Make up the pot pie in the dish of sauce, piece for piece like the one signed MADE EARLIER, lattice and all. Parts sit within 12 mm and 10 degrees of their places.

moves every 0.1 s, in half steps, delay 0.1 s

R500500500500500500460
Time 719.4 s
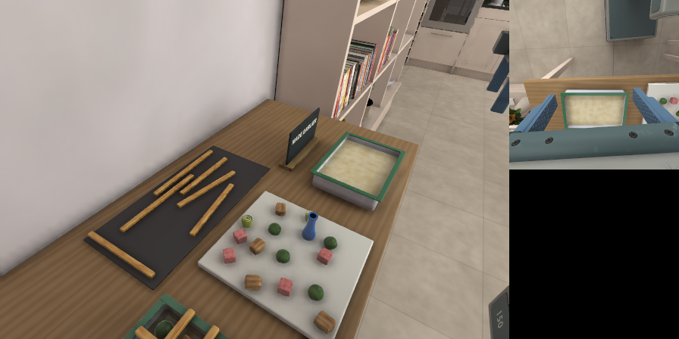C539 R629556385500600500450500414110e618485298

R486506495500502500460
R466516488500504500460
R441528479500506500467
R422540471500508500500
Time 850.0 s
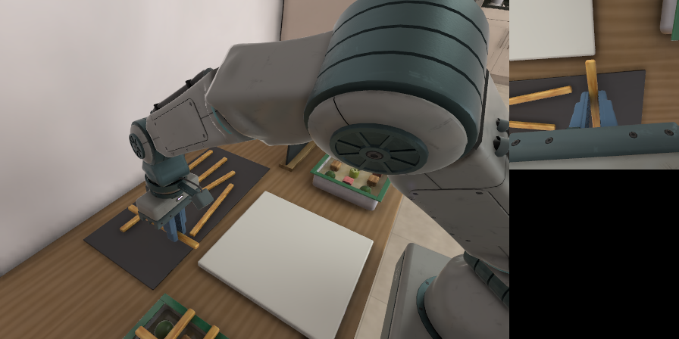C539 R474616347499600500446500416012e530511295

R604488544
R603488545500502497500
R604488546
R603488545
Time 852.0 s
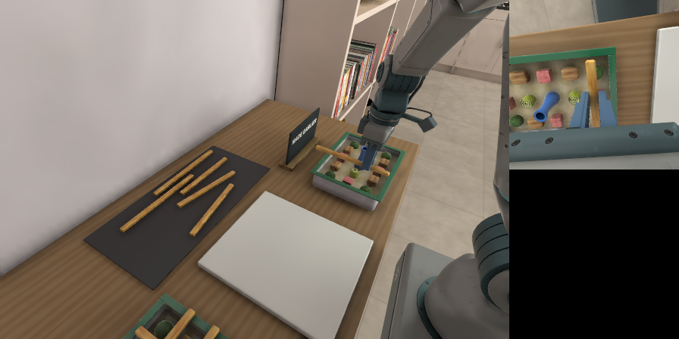C539 R582606392500600499441499419012e568490328

hold
hold
hold
R498516501
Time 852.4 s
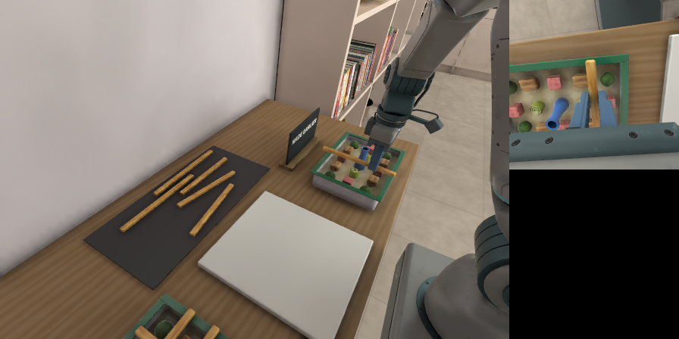C539 R584607393500600500442500419012e568491329

R498532501
R497538500
R499536498
R500530497
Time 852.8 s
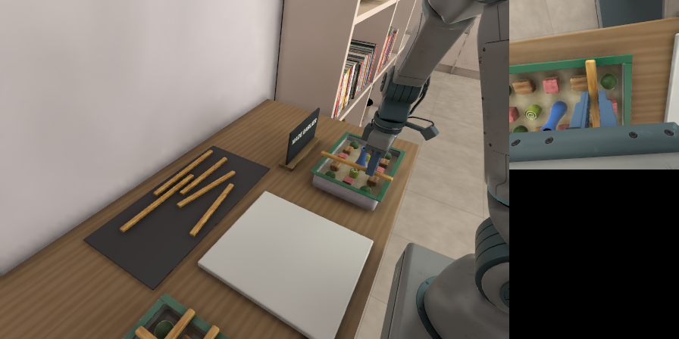C539 R584613393500600500442500419012e565493334

R502522499
R500510500501500502500
R500504500501498502507
hold
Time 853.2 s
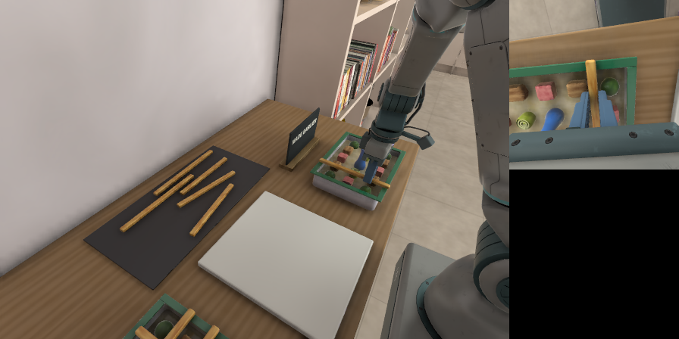C539 R584617393500600500442500419012e565494336

hold
hold
hold
hold
R500476500
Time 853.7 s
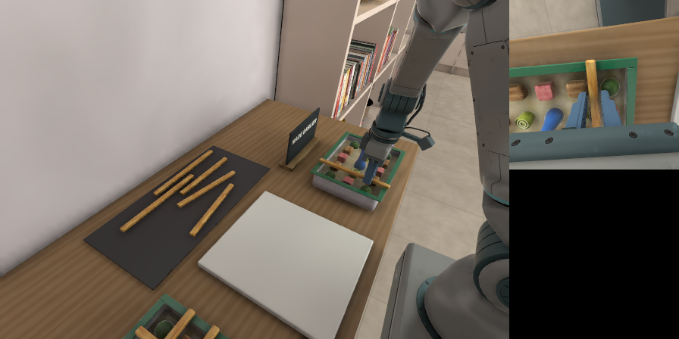C539 R584617393500600500442500418019e565494336

R494452499500502500500
R471446492500512500500e501482449
R443458485500522500505
R421480480499530498500
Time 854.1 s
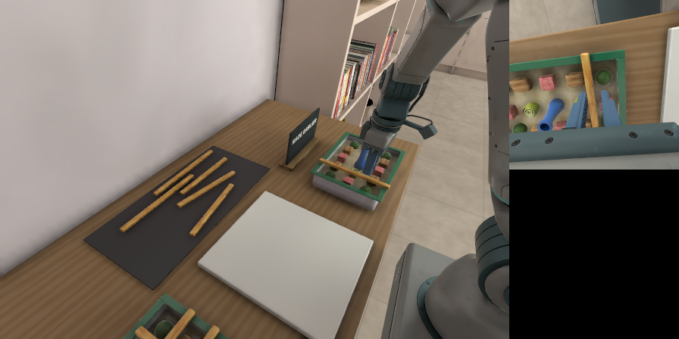C539 R578608391499600500436500424024e565491327

R411502475500534500500
R403512476500536500500
R402514474500538500500
R402514474500538500500e440524465
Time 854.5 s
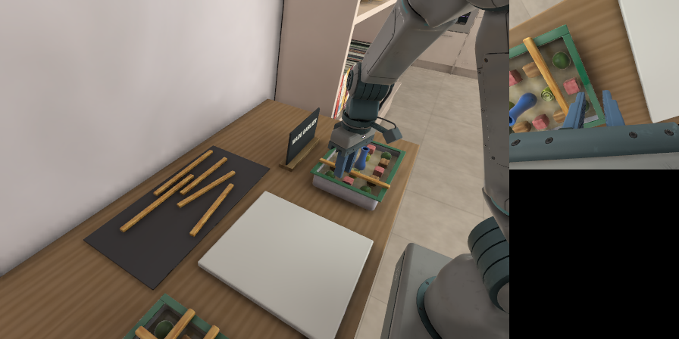C539 R558609386500600500418500443024e556493319

R404514473500538500500e440526465
R404514473501538502500e443528465
R405514475500536503500e448530465
R405514475500536503500
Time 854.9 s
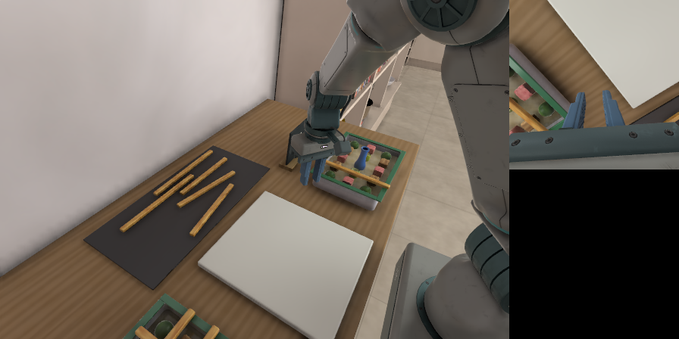C539 R537612381500600500405500468024e543499312

R402514474500538500500
R402514474500538500500
R404514473498536501500
R405514475500536503500
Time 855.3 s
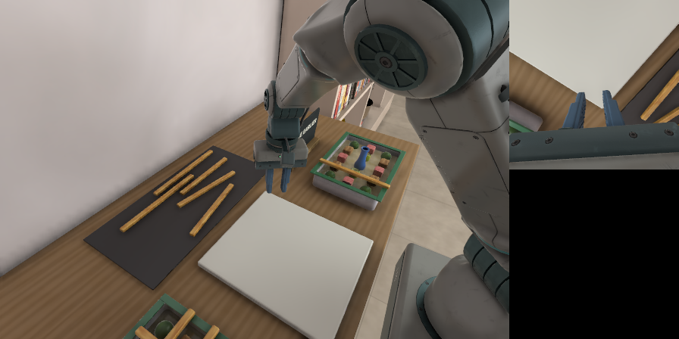C539 R517615376500600500400500495024e532508304

R405514475501536502500
R404514473500538500500e454550467
R405512475500538500500e456552469
R406514476501536502500e460552475
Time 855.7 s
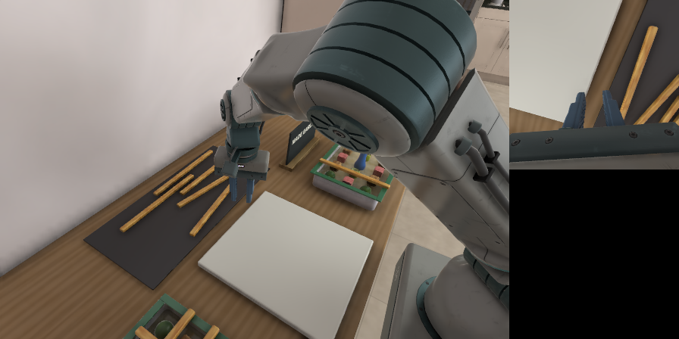C539 R496618370501600500402501522024e523518297

R412516477500534503500e467548483
R430522481498528501500
R452526487498520501500
R475518494
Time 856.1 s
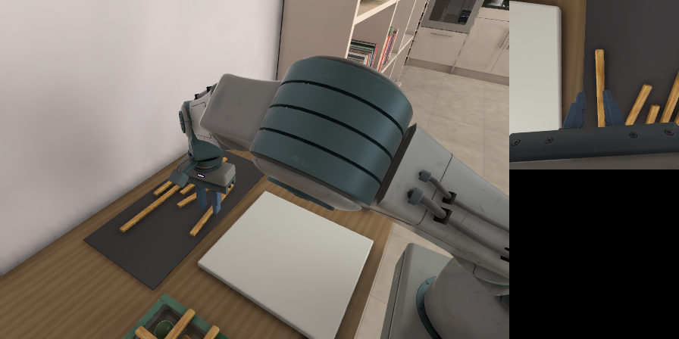C539 R481622366500600500409500542024e517527295

R492506499
hold
hold
R500514500
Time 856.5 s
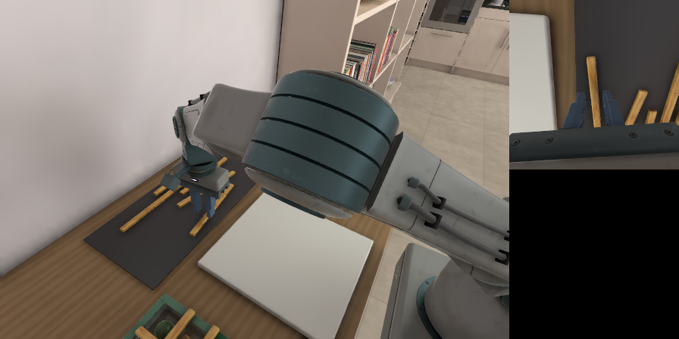C539 R480623366500600500409500543024e516528295

R500528500500502500497
R501530502
R501522502
R503512500
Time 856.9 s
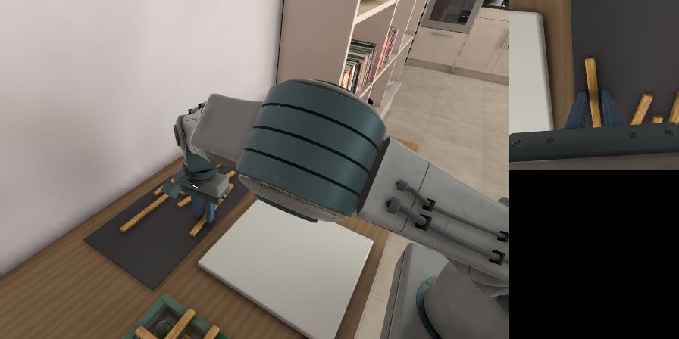C539 R480628366500600500410500543021e515531296

R500504500
hold
R500500500500500500497
hold
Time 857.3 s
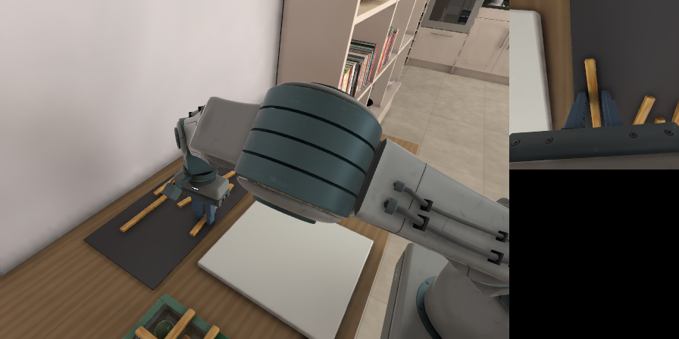C539 R480629366500600500410500543018e514531296

R500500500500500500497
hold
R500498500500500500497
hold
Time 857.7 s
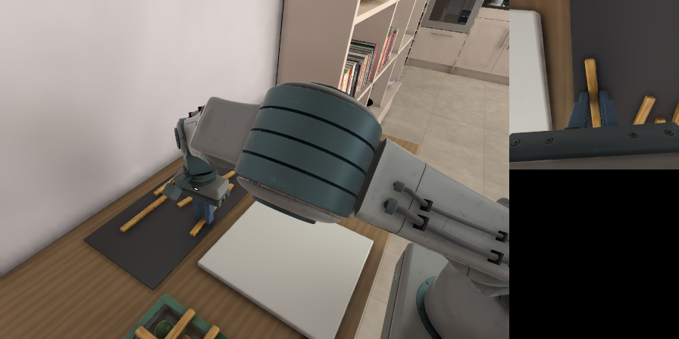C539 R480629366500600500410500543012e514531296

R500500500500500500497
hold
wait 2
R503476500
R510450503500496500500e515476491
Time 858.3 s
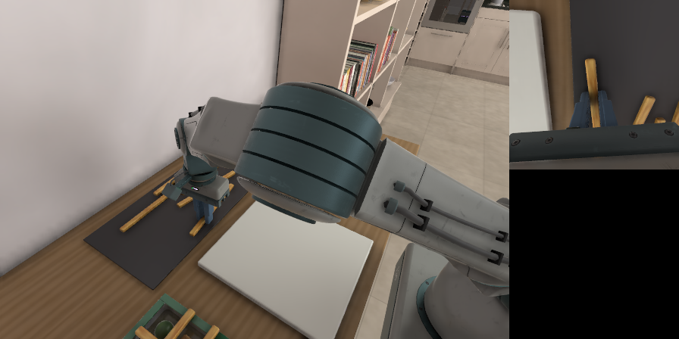C539 R480627366500600500410500543012e515530296

R533436510500488500500
R559436521500478500500
R580440529502472499500
R590448532502468499500
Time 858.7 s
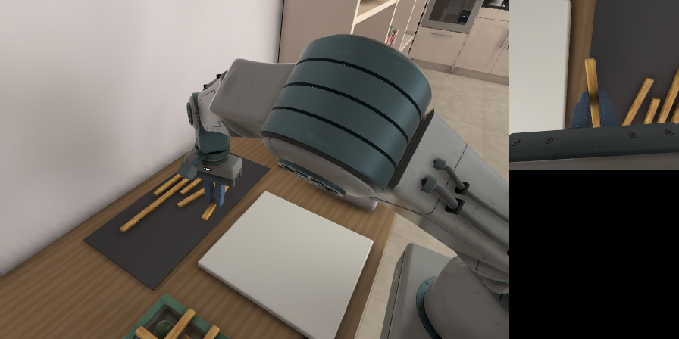C539 R491614370500600500405500530012e522519296

R594452531500466500500
R596454532500464500500e550444522
R596454532499466498500
R593454532500466497500
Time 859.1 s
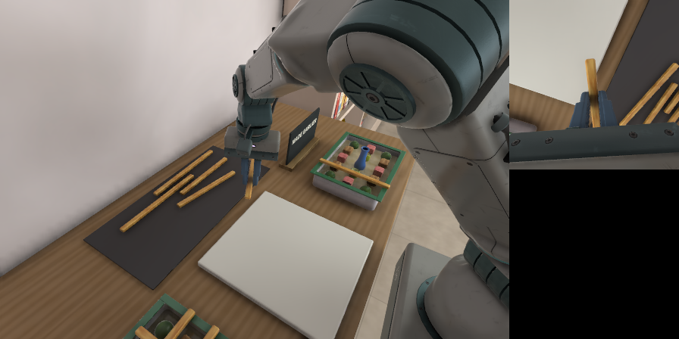C539 R511604376499600500400499505012e534506301

R594452534502466499500
R596454532500466500500
R598462533499466498500
R600474534500464497500e556468527
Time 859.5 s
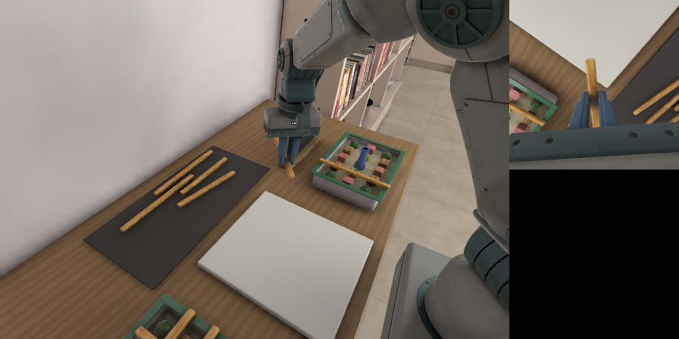C539 R531595383499600500402499480012e548496307

R602486535502462499500e552474531
R604496534500462500500
R604498536499464498500
R604500536500464497500
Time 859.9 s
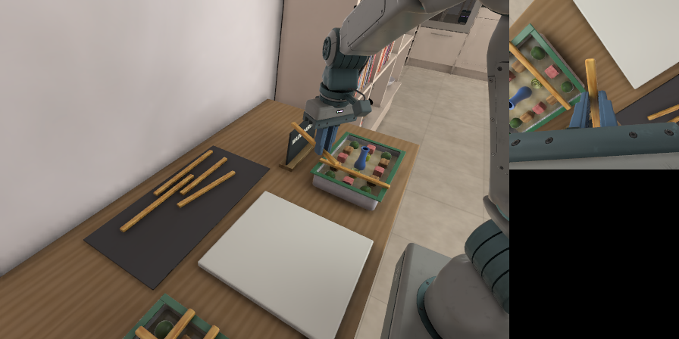C539 R553593390499600500411499454012e559491314

R602508535502462499500
R602516535500462500500
R601524536500464500500
R597532534500464500500
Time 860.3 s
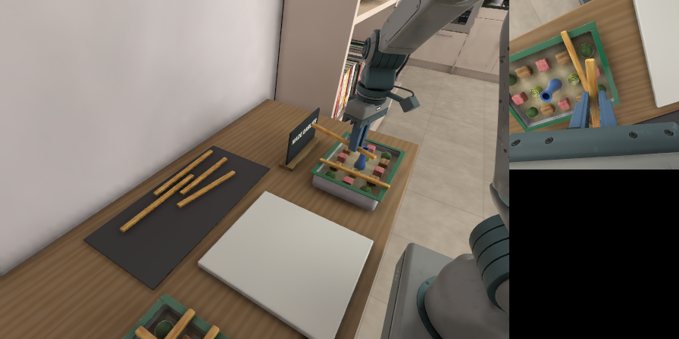C539 R575597398499600500427499431012e567490325

R588546529502468499500e500518563
R571558524500474497500e494524565
R541562514500484497500e491526557
R516556505
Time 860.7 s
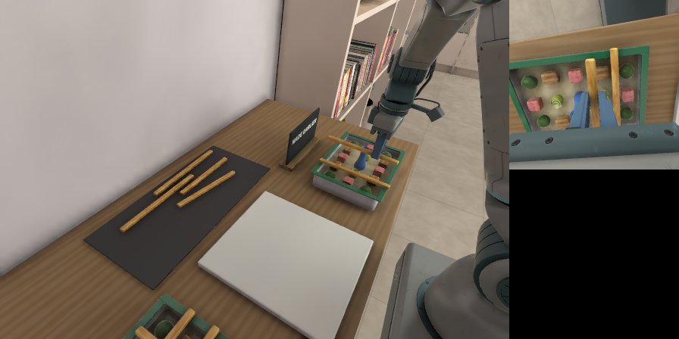C539 R590608402500600500441500419012e567494338

R502534499
hold
hold
hold
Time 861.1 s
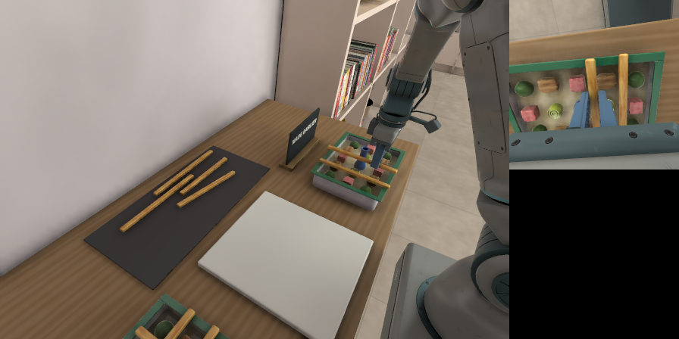C539 R590612402500600500442501419012e566496341

R498512501
R500524503
R501524502
R500518500
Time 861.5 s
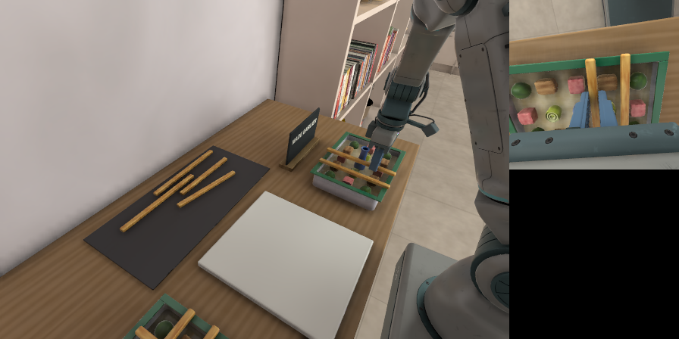C539 R590616403500600500442500419012e565497343

R499510498
R500504500498500501507
R500502500
hold
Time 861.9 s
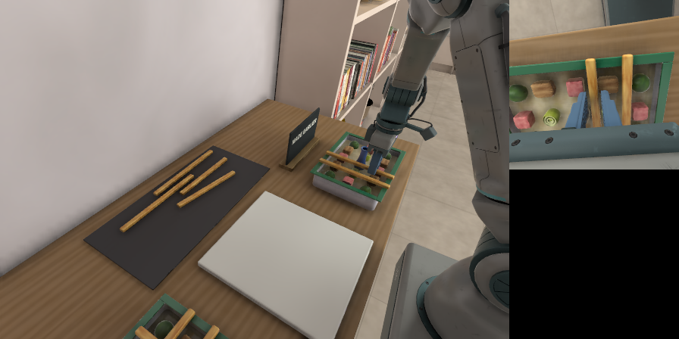C539 R590617403500600500442500419019e565498344

hold
hold
hold
R500474500
R497446500
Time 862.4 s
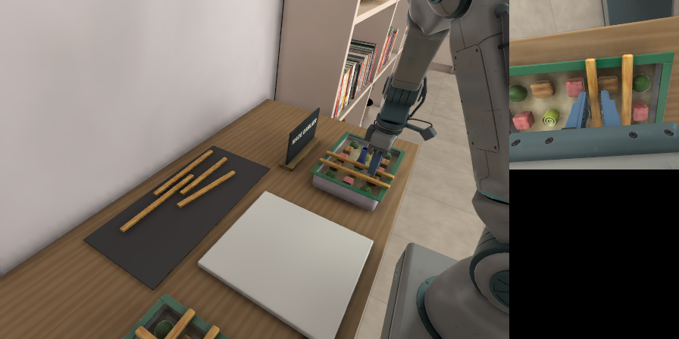C539 R590616403500600499442500419019e565497343

R482428499503494500500
R462428499502484499505
R433456498500474500500e494488459
R410488498498466501500
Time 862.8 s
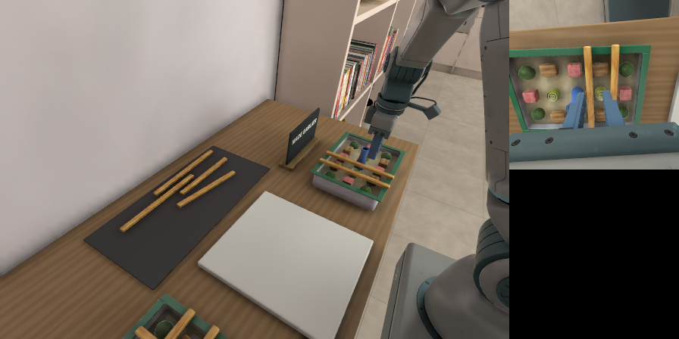C539 R582602402500600501451500413024e567492333

R400510498499462498500
R400518498500460500500
R400520498500460500500
R402520497500462500500
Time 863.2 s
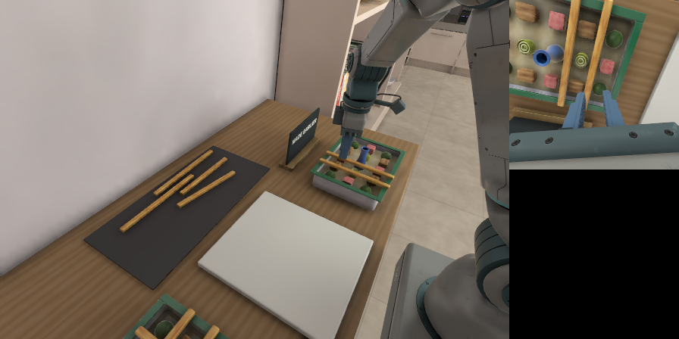C539 R561605402500600500478500402024e561494332

R400520498500462500500
R402520497500460503500e460522503
R402520497500460503500e460524503
R402520497500462500500
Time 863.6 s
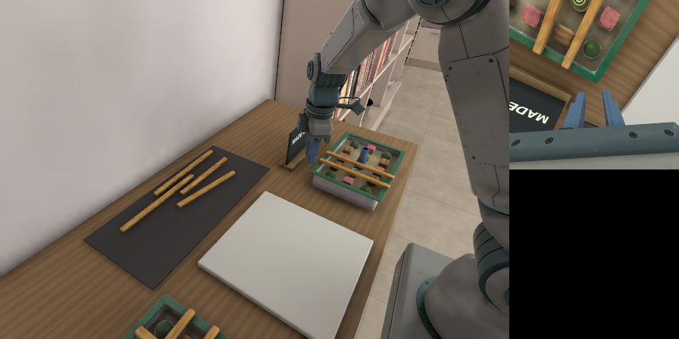C539 R540609402500600500507500400024e553499332

R400520498500462500500
R400520498500462500500
R402518497501462502500
R402518497501462502500
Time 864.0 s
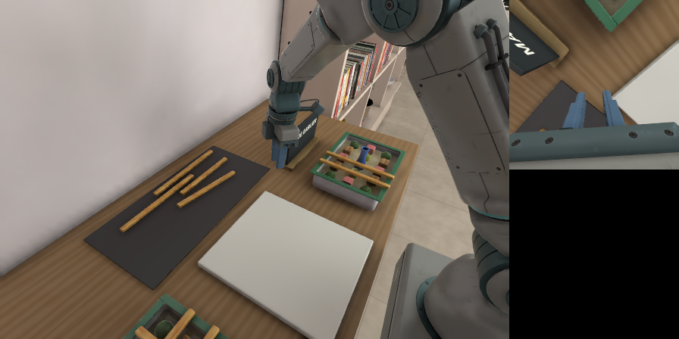C539 R519614402500600500534500406024e544505334

R402520497500460500500
R403520499500460500500e457540510
R403520499501462502500e457542510
R409520497500464503500e461542512
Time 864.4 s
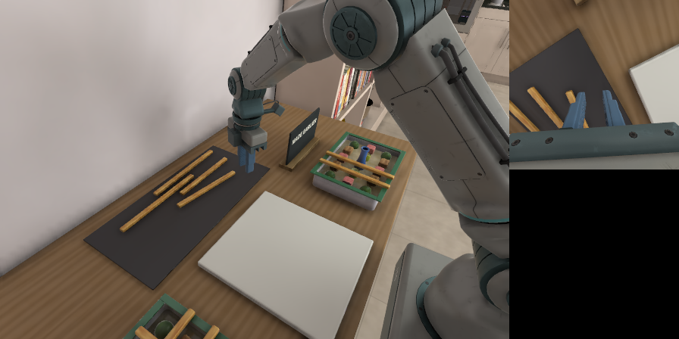C539 R498618401500600500560500420024e536513337

R428526498498472501500
R449530499500480500500
R473522501
R490508500501496502500
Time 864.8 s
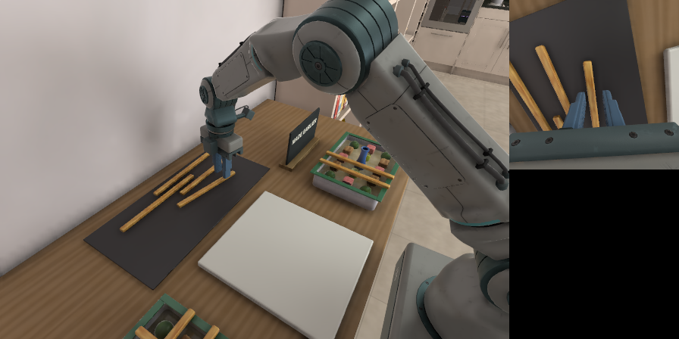C539 R486623401501600500572500430024e530521339

hold
hold
hold
hold
R499512498
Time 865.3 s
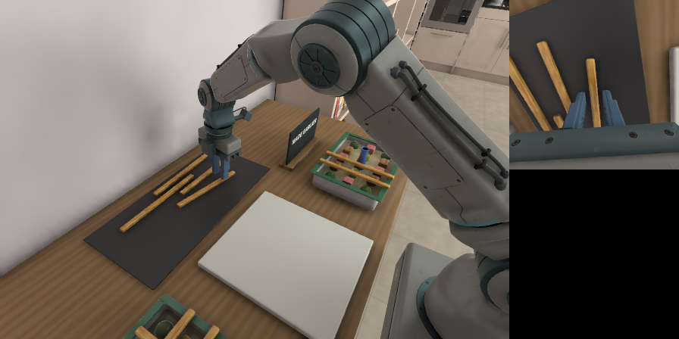C539 R486623401500600500572500431024e530520339

R495526496500500500497
R496530498
R500524500
hold
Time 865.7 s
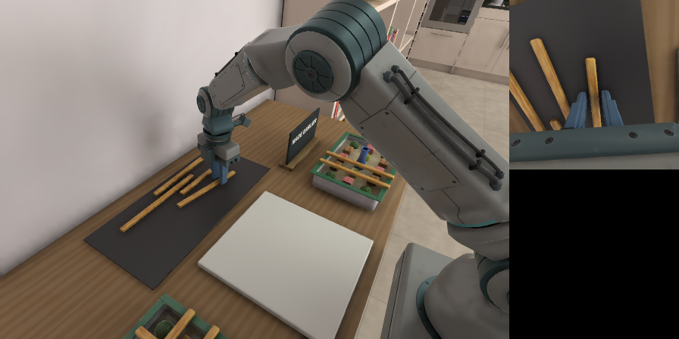C539 R486628401500600500572500431021e528523340

R500504500
hold
R500500500500498500497
hold
R500500500500500500497
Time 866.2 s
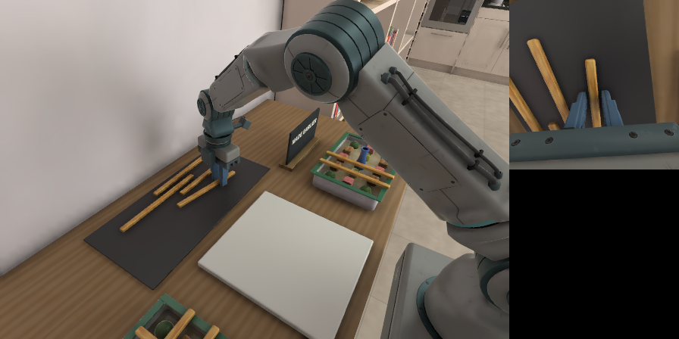C539 R486629401500600500573500431018e528523340

hold
R500500500500500500497
hold
R500498500500500500497
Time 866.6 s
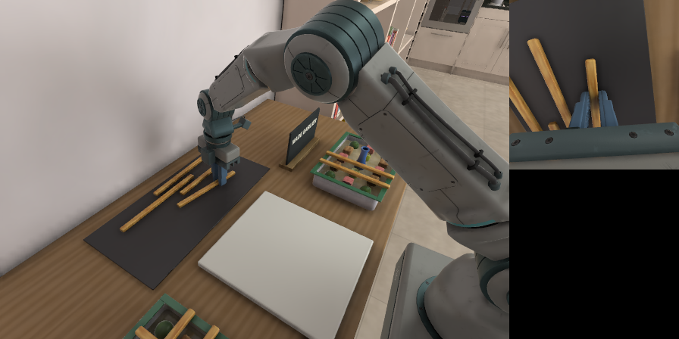C539 R485629401500600500572500431012e528523340

hold
R500500500
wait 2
R503476500
R508452501500504500500
R534436504500512500500
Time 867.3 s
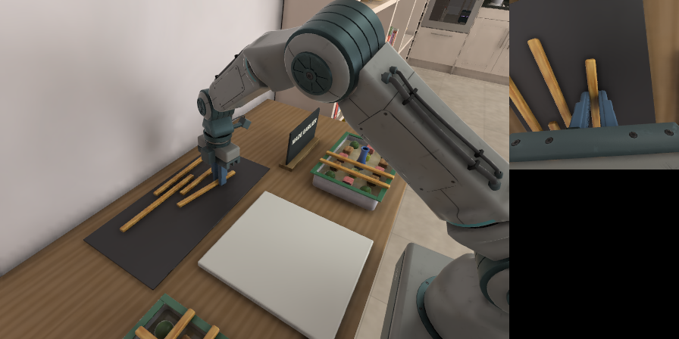C539 R486626401500600500572500431012e530521339

R562436508500522500500
R584442511500530500500
R594450511500534500500e544452481
R600456512499536498500e542456483
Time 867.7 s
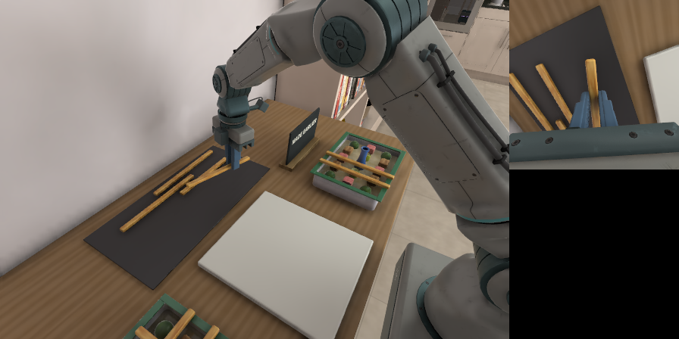C539 R500613402500600501559501419012e539510336

R600456512499536498500e545458486
R598454513500536500500e547460489
R598456513500536500500e547464489
R600460512500538500500e545468490
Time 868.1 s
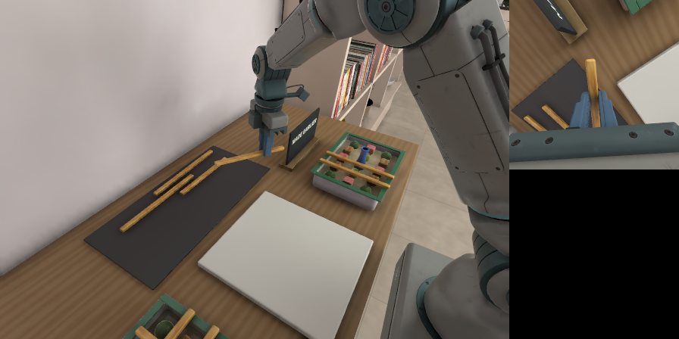C539 R521604405500600501536501407012e549501333

R601464513499538498500
R603468512499536498500
R603474512500536500500
R603480512500538500500
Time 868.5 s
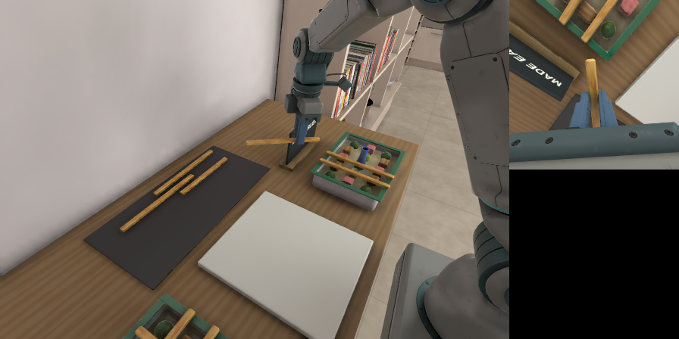C539 R542596407500600500509500400012e559495331

R603482512499538498500
R601490513499538498500
R601498513500536500500e519496511
R604504514500536500500e512500516
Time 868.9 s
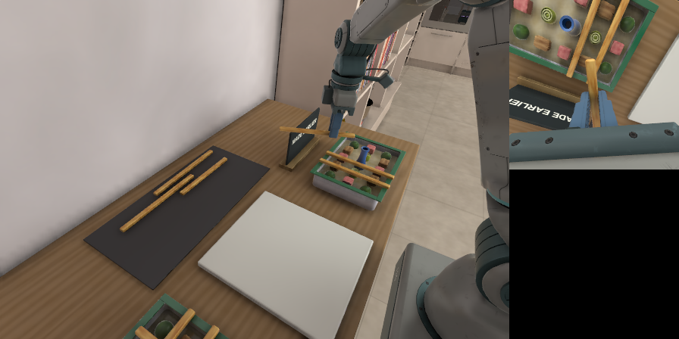C539 R564594410500600500481500402012e565493333

R603510512499538498500
R601522513500538497500
R598534513502536499500
R589550510500532500500
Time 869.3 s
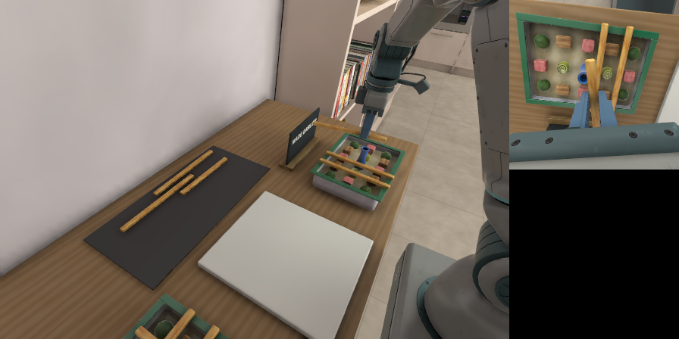C539 R586597412500600500455500411012e568495340

R572562508500524500500
R539564505500514500500
R514556502
R502534499
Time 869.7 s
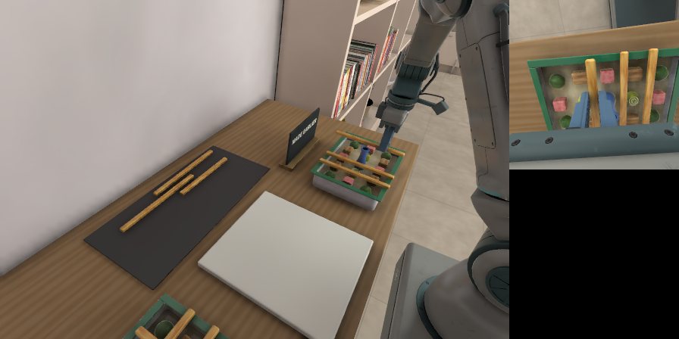C539 R598609413499600500441499419012e568500350

hold
hold
hold
R498512501
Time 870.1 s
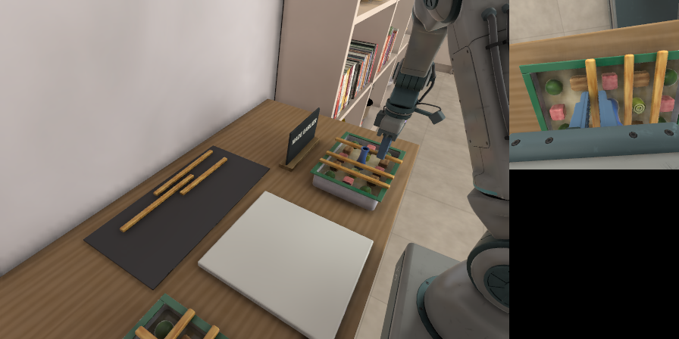C539 R598612413500600500442500419012e568500351

R500522503e490514513
R500524503e490514513
R498518501e495508509
R499510498
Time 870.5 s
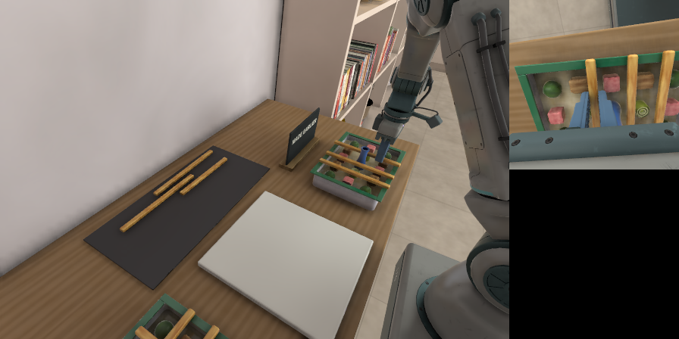C539 R598616414500600500442500419012e567503353

R500504500500500500507
hold
hold
hold
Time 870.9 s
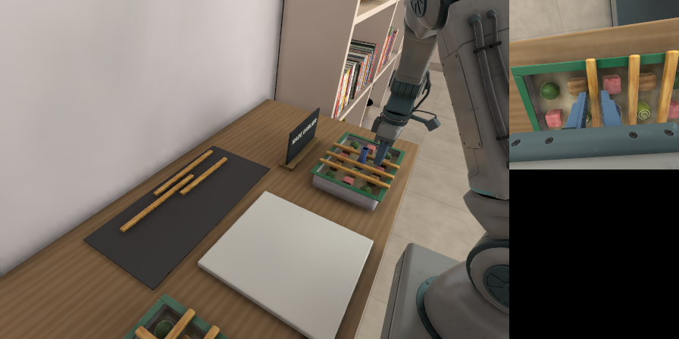C539 R598617414500600500442500419019e567503354

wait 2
R500476500
R499450498
R486428498500494500500
R467422500500488500505
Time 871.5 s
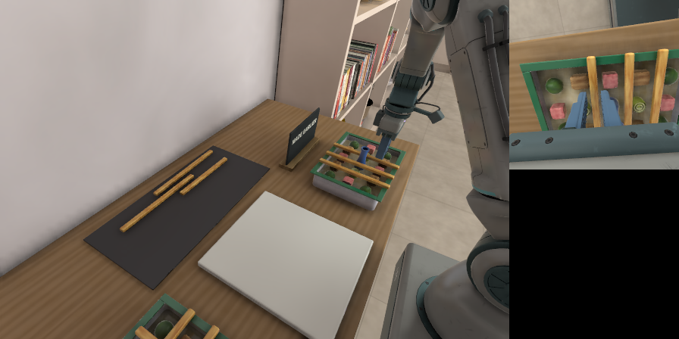C539 R597608414500600500443500418019e568499348

R441442502500478500500
R420468501500468500500e482490466
R406484502500462500500
R403488502500462500500
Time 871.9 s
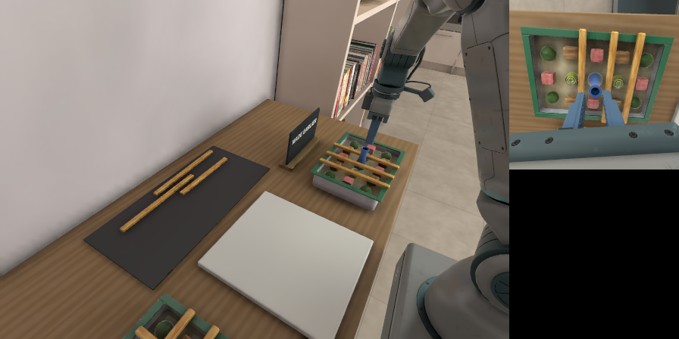C539 R581599414500600500462500408024e565496340

R404486500500464500500
R407486501500464500500
R406486502500462500500
R406488502500462500500
